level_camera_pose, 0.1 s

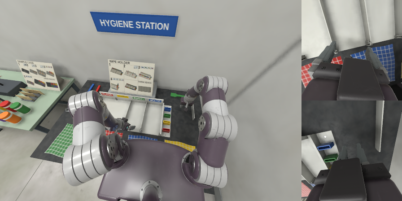R 290 757 475, 2 99 16, 99 0 -16, 31. L -175 756 307, 24 90 37, 85 -2 -52, 94. Base. Camera 873, 0 82 58, 100 0 0
R573689369502599516599500484031 L456689327524590537585498448094 B500500500

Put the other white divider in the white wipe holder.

R584691373503598517599500484031 L456689327524590536585498448094
